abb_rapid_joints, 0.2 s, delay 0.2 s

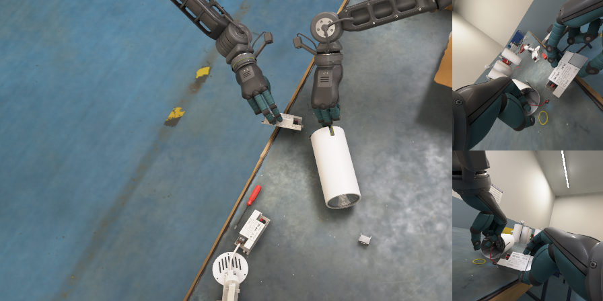R joints 39 13 -94 74 -73 -32 145, 479 166 43, 35 65 -67, 70 29 65, 34, tips 16 22 124, 23 71 125, 6 71 125, -10 43 56. L joints 31 58 -77 116 -7 -77 81, 446 292 49, 12 33 -94, -98 -12 -17, 4, tips 15 -33 124, 16 -60 125, 6 -43 75, -10 -40 66. Torso joints 408. Base. Camera 1242 498 1352, -42 -27 -87, -42 90 -8
T_ROB_R: MoveAbsJ [39.3,13.4,-94.4,74.4,-72.7,-32.3,145.4], vmax, fine, tool0;
T_ROB_R: g_MoveTo 34.2;
T_ROB_R: Set_thumb [15.6,21.9,124.2];
T_ROB_R: Set_index [23.4,71.4,125.5];
T_ROB_R: Set_middle [6.4,70.8,124.8];
T_ROB_R: Set_ring [-10.0,43.4,55.6];
T_ROB_L: MoveAbsJ [31.4,57.7,-77.3,115.9,-6.8,-76.9,80.6], vmax, fine, tool0;
T_ROB_L: g_MoveTo 3.8;
T_ROB_L: Set_thumb [15.0,-33.0,124.0];
T_ROB_L: Set_index [15.8,-60.1,125.1];
T_ROB_L: Set_middle [6.2,-43.4,74.5];
T_ROB_L: Set_ring [-10.2,-40.1,65.9];
Set_torso [408.1];
Set_base [0.0,0.0,0.0];

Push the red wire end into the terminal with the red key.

T_ROB_R: MoveAbsJ [39.3,13.3,-94.5,74.1,-72.9,-32.3,145.7], vmax, fine, tool0;
T_ROB_R: g_MoveTo 19.0;
T_ROB_R: Set_thumb [18.5,50.1,115.2];
T_ROB_R: Set_index [21.7,55.8,121.5];
T_ROB_R: Set_middle [5.8,57.9,120.1];
T_ROB_R: Set_ring [-9.9,42.8,55.8];
T_ROB_L: MoveAbsJ [31.3,54.7,-82.3,113.9,-19.0,-80.1,81.4], vmax, fine, tool0;
T_ROB_L: g_MoveTo 4.2;
T_ROB_L: Set_thumb [14.4,-32.9,124.0];
T_ROB_L: Set_index [14.9,-60.5,125.1];
T_ROB_L: Set_ring [-10.2,-40.2,66.4];
Set_torso [409.2];
Set_base [0.0,-0.1,0.0];
